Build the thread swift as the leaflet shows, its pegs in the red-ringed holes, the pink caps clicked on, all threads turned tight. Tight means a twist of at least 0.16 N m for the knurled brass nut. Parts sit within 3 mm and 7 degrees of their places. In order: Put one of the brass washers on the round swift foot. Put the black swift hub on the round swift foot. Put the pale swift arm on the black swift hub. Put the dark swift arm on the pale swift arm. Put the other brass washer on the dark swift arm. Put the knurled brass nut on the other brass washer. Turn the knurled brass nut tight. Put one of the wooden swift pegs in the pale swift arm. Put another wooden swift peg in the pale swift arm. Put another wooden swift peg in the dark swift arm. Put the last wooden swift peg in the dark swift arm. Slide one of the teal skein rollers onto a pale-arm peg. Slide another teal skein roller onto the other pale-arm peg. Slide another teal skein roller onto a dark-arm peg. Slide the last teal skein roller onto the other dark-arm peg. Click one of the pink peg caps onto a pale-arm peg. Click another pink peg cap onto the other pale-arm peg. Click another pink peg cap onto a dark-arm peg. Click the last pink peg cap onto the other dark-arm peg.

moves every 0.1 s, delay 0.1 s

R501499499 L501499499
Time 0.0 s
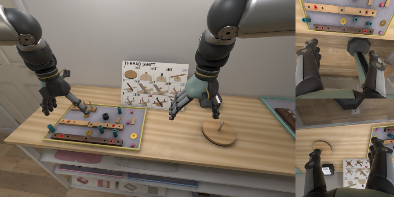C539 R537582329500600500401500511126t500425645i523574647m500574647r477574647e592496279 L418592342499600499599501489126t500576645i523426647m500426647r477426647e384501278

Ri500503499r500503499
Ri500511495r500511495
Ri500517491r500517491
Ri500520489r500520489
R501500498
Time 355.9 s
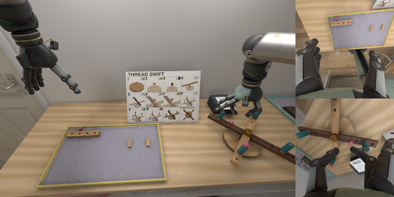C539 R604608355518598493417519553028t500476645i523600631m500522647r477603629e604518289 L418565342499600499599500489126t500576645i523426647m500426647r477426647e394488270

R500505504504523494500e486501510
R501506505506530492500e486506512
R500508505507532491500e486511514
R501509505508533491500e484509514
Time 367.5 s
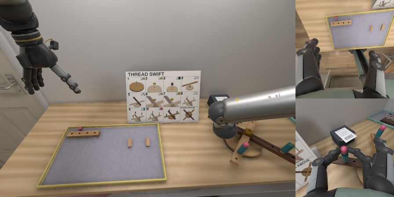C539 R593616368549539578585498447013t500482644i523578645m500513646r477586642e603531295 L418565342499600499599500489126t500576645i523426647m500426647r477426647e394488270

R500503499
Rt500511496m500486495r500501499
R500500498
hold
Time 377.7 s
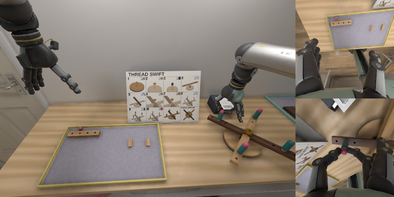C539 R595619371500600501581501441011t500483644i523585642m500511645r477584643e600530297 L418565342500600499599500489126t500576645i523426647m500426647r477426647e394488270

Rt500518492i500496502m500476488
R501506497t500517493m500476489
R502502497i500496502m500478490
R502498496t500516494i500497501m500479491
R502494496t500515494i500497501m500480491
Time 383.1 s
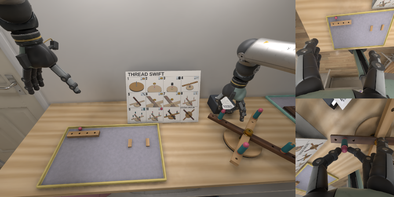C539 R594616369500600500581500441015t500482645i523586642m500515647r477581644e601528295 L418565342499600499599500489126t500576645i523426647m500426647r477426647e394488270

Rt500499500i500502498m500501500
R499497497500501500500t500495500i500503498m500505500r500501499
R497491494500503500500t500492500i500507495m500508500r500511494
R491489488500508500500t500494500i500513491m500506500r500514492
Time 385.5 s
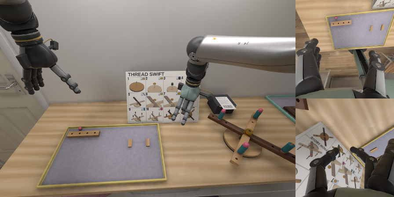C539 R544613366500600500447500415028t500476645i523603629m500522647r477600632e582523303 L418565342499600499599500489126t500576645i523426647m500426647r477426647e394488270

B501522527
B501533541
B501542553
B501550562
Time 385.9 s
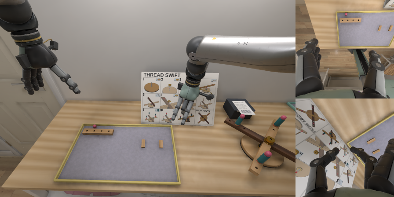C539 R543613366499600500447499415028t500476645i523603629m500522647r477600632e584523300 L417565342499600499599501489126t500576645i523426647m500426647r477426647e395488271

B500555568
B500557571
B500557571
B500554568
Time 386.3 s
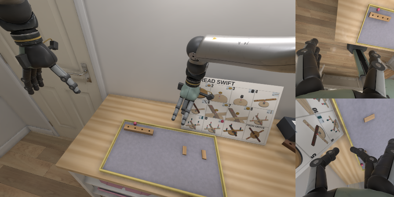C539 R544612366500600500447500415028t500476645i523603629m500522647r477600632e587523299 L418565342500600499599500489126t500576645i523426647m500426647r477426647e399488271

B500550563
B500543554
B501534542
B501523529
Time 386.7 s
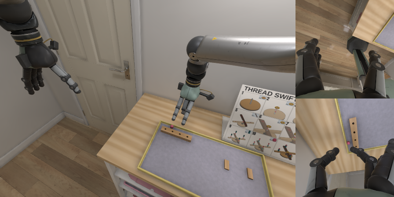C539 R544612366500600500447500415028t500476645i523603629m500522647r477600632e587523300 L419565342500600499599500489126t500576645i523426647m500426647r477426647e398488270

B500511515
hold
hold
hold
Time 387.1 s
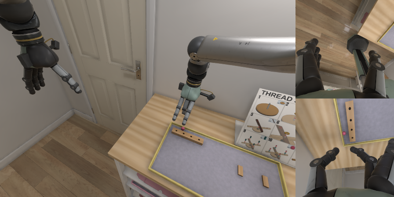C539 R545612366500600500447500415028t500476645i523603629m500522647r477600632e583523303 L419565342500600499599500489126t500576645i523426647m500426647r477426647e395487270

hold
hold
hold
hold
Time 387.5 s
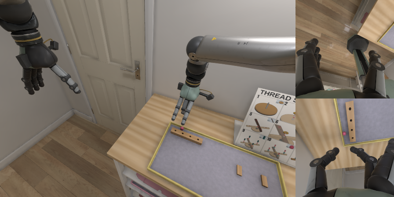C539 R544613366500600500447500415028t500476645i523603629m500522647r477600632e582523303 L418565342500600499599500489126t500576645i523426647m500426647r477426647e394488270

hold
hold
R501500499500501500500
R500503499500507500500
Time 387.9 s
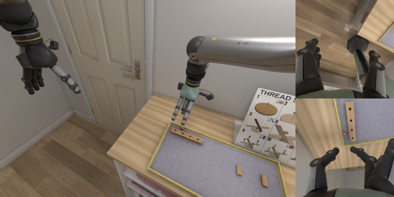C539 R544613366500600500447500415028t500476645i523603629m500522647r477600632e581523303 L418565342499600499599500489126t500576645i523426647m500426647r477426647e394488270

R500507498500515500500e498504502
R502512498500524500500e499505502
R502516498500530500500e501512504
R502518498500533500500e503518506
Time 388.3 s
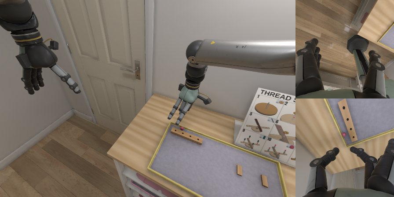C539 R544617366500600500425500433028t500476645i523603629m500522647r477600632e582524303 L418565342500600499599500489126t500576645i523426647m500426647r477426647e394488270

R502519498500535500500e502518506
R503519498500535500500e500512504
R502519498500535500500e500511503
R501518498500535500500
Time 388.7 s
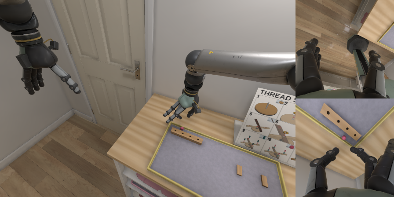C539 R544625366500600500402500481028t500476645i523603629m500522647r477600632e583530305 L418565342500600499599500489126t500576645i523426647m500426647r477426647e394488270

R502517498500534500500
R502516499500531500500
R502515499500527500500
R501513498500521500500
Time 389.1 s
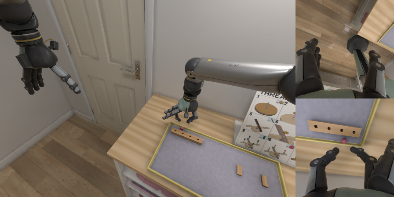C539 R545633366500600500405500530028t500476645i523603629m500522647r477600632e584538306 L418565342500600499599500489126t500576645i523426647m500426647r477426647e394488270

R501512498501515500500
R501511498501508500500
R501511498500503500500
R501506499
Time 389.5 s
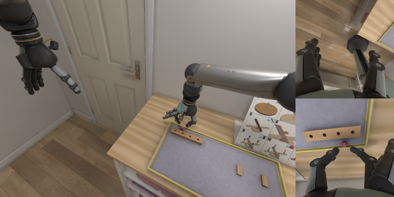C539 R545639365500600500412500548028t500476645i523603629m500522647r477600632e585543307 L418565342500600499599500489126t500576645i523426647m500426647r477426647e394488270

hold
R501499499
hold
R501501498
R501508499
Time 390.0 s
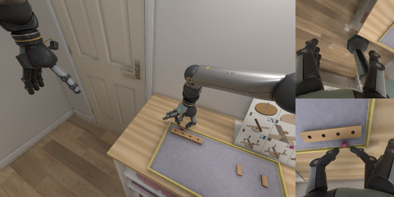C539 R545640365500600500412500548028t500476645i523603629m500522647r477600632e585544307 L418565342500600499599500489126t500576645i523426647m500426647r477426647e394488270

R501514499
R500514499
R500510499
R500505499
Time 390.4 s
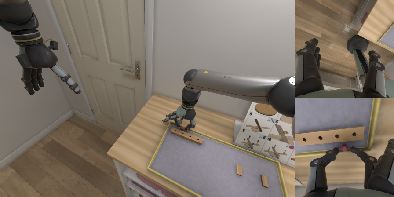C539 R545646365500600500412500548028t500476645i523603629m500522647r477600632e584547308 L418565342499600499599500489126t500576645i523426647m500426647r477426647e394488270

hold
R501499498
hold
Rt500502500m500498500r500503497
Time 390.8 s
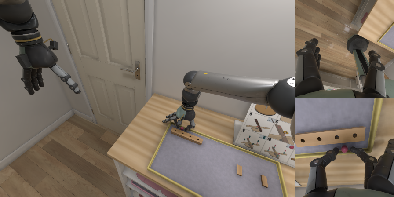C539 R545647365500600500412500548028t500476645i523603629m500522647r477600632e584548308 L418565342500600499599500489126t500576645i523426647m500426647r477426647e394488270

R501500499t500505500m500495500
R500501499t500505500
R500501499t500505500m500495500
Rt500505500m500495500
Rt500505500m500495500
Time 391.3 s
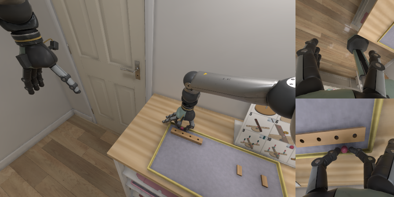C539 R545647365500600500412500548019t500480645i523603629m500517647r477599632e584548308 L418565342500600499599500489126t500576645i523426647m500426647r477426647e394488270

Rt500503500m500494500
Rt500504498i500499501m500494497r500503497
Rt500507497i500495504m500488495r500501500
Rt500511495i500494505m500483492r500497502
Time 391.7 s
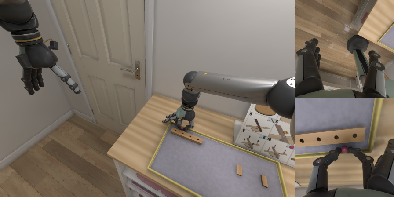C539 R545647365500600500412500548015t500483646i523603629m500515648r477599633e584548308 L418565342500600499599500489126t500576645i523426647m500426647r477426647e394488270

R501498499i500494505m500484493r500494504
R502491498t500511496i500494505r500494505
R503484498i500494505r500493505
R509483495i500493505r500493504e507488496
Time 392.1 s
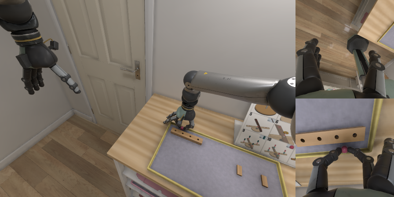C539 R545646365500600500412500548013t500484645i523596634m500514646r477594636e585547308 L418565342500600499599500489126t500576645i523426647m500426647r477426647e394488270

R517485492i500493505m500484493r500496503
R528484489500501501500
R539482486i500496503r500503498
R546480482500501500500e533480479
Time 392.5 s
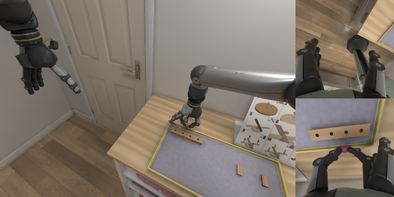C539 R552638363500600500412500548012t500484645i523589640m500514646r477587641e592542304 L418565342500600499599500489126t500576645i523426647m500426647r477426647e394488270

R549478480500502500500i500499500e532477476
R549477481i500501499r500499500e532483474
R550478480499501500500e530488473
R549478481499501500500r500497501e527490473
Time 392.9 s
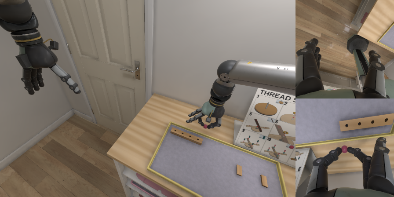C539 R573629355499600501413499550012t500484645i523585643m500514646r477588640e608534293 L418565342500600499599500489126t500576645i523426647m500426647r477426647e394488270

R549478481500502500500r500495503e525492473
R549478481r500494503e523492472
R549478480499501500500e517486473
R547478481499501500500e513486476
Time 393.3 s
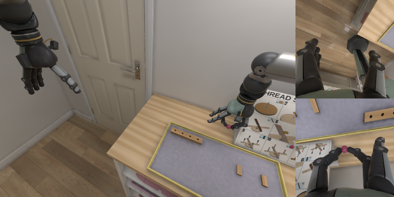C539 R595620347499600501414499552012t500484645i523584643m500514646r477584643e620529279 L418565342499600499599500489126t500576645i523426647m500426647r477426647e394488270

R543479483500502499500r500497501e512492478
R537483486e509496484
R529486489e506497489
R520490492
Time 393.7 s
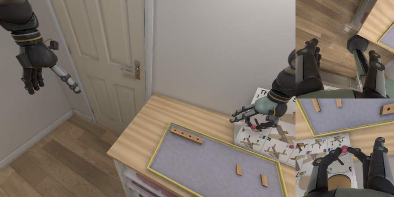C539 R614611341499600501416499554012t500484645i523584643m500514646r477579645e627525268 L418565342499600499599500489126t500576645i523426647m500426647r477426647e394488270

R512494494
R505496497
R501498498
hold
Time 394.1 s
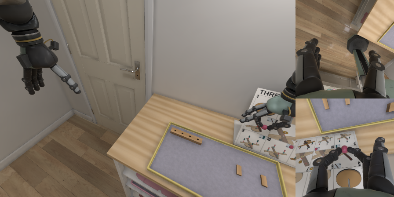C539 R621609338499600500416499554012t500484645i523584643m500514646r477578645e628525265 L418565342499600499599501489126t500576645i523426647m500426647r477426647e394488270

hold
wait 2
R498499500
hold
hold
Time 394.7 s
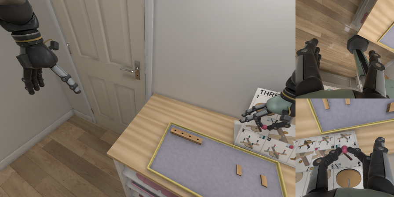C539 R620609338500600500416500554012t500484645i523584643m500514646r477578645e628525265 L418565342499600499599501489126t500576645i523426647m500426647r477426647e394488270

hold
B500498497
B498490488
B495480475
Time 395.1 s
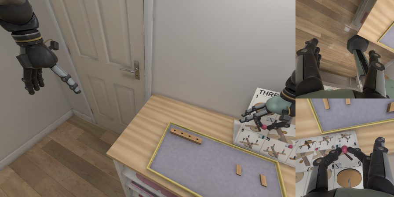C539 R621608338500600500416500554012t500484645i523584643m500514646r477578645e628525266 L418565342500600499599500489126t500576645i523426647m500426647r477426647e394488270

B493470462
B491461450
B489453441
B486447434
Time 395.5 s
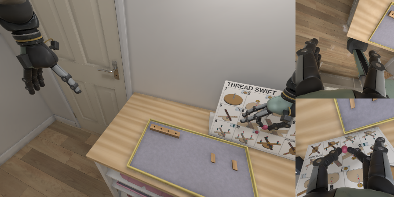C539 R621609338500600500416500554012t500484645i523584643m500514646r477578645e625525269 L419565342500600499599500489126t500576645i523426647m500426647r477426647e391488268

B485445429
B485443426
B485443427
B485445430
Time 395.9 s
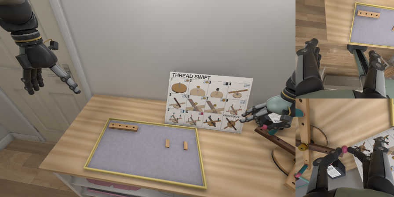C539 R620609338500600500416500554012t500484645i523584643m500514646r477578645e623525270 L418565342499600499599500489126t500576645i523426647m500426647r477426647e388488267

B487450434
B489455441
B491462452
B493471463
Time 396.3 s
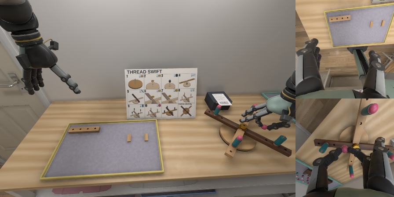C539 R620609338499600500416499554012t500484645i523584643m500514646r477578645e624525268 L417565342499600499599501489126t500576645i523426647m500426647r477426647e389488269

B495481475
B498491488
hold
hold
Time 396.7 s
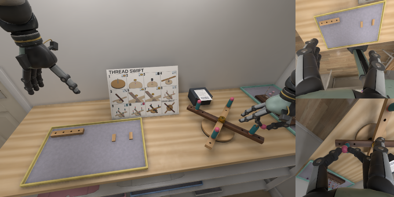C539 R619609339499600500416499554012t500484645i523584643m500514646r477578645e626525266 L417565342499600499599501489126t500576645i523426647m500426647r477426647e392488271

hold
hold
hold
hold
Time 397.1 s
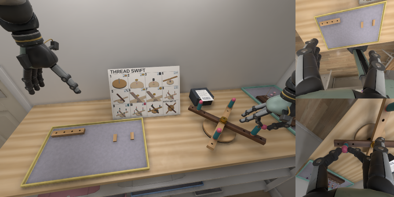C539 R621609338500600500416500554012t500484645i523584643m500514646r477578645e628525265 L418565342499600499599500489126t500576645i523426647m500426647r477426647e394488270

hold
hold
R501501507500502500500
R505504515500505500500
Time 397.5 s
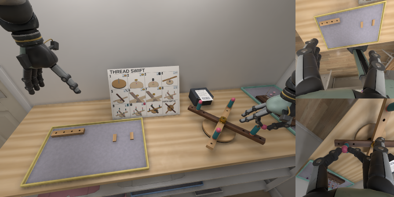C539 R621609339500600500416500554012t500484645i523584643m500514646r477578645e628525266 L418565342499600499599501489126t500576645i523426647m500426647r477426647e394488270

R506505516500505500500
R505506513500504500500
R503506507500503500500
R500505501
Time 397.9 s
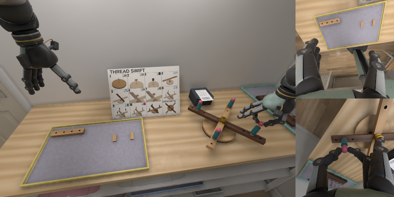C539 R623612345499600500420500560012t500484645i523584643m500514646r477578645e624526272 L418565342499600499599501489126t500576645i523426647m500426647r477426647e394488270

R499503498
hold
hold
hold
hold
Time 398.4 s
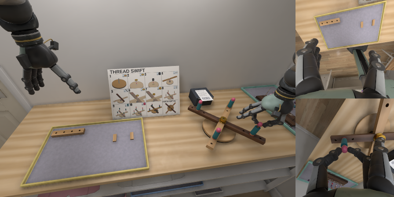C539 R623613346500600500420500560012t500484645i523584643m500514646r477578645e624527273 L418565342499600499599501489126t500576645i523426647m500426647r477426647e393488270

hold
R500499498
hold
R500499499
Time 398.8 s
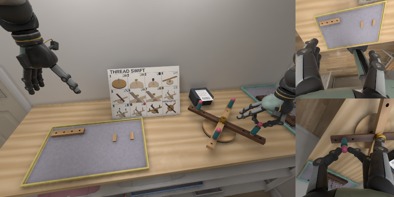C539 R623613345500600500420500560012t500484645i523584643m500514646r477578645e625527273 L418565342499600499599501489126t500576645i523426647m500426647r477426647e394488270

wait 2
R500500498
R500502498
R500505498
R500506499
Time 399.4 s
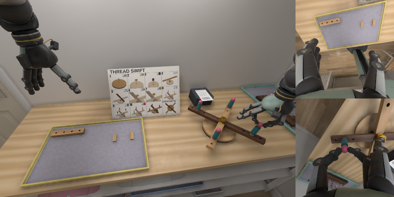C539 R623614345500600500420500560012t500484645i523584643m500514646r477578645e625527272 L418565342499600499599501489126t500576645i523426647m500426647r477426647e394488270

hold
R499500499
hold
hold
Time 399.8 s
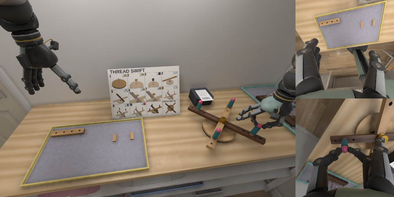C539 R623616345499600500420500560012t500484645i523584643m500514646r477578645e625528273 L418565342499600499599501489126t500576645i523426647m500426647r477426647e393488270

R500503498t500512495i500505497m500481491
R500507498t500517492m500474486
R501509498t500518492m500473486
R501508499
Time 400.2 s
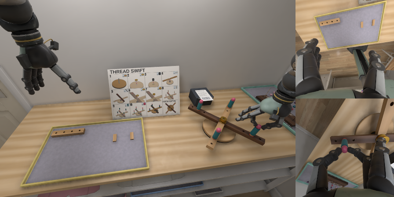C539 R623617345499600500420500560012t500484644i523586642m500513646r477578645e625529273 L418565342499600499599501489126t500576645i523426647m500426647r477426647e394488270

R501509498t500518492r500499500
R501511498
hold
hold
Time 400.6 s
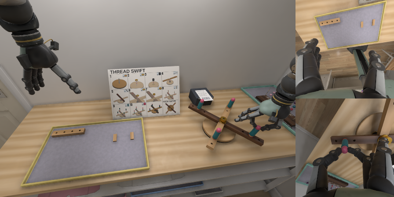C539 R624619346500600500420500560012t500484644i523589640m500513646r477577645e626531273 L418565342500600499599500489126t500576645i523426647m500426647r477426647e394488271

R500502499
R499496499
R498492500
R498489500
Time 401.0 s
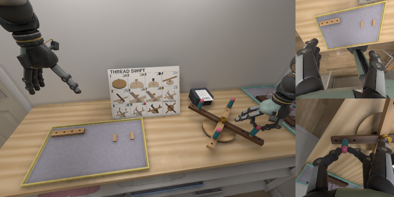C539 R624618345500600500420500560011t500484644i523589640m500513646r477577645e626530273 L418565342499600499599500489126t500576645i523426647m500426647r477426647e394488271

R499487499
R499488498
Re496494503
hold
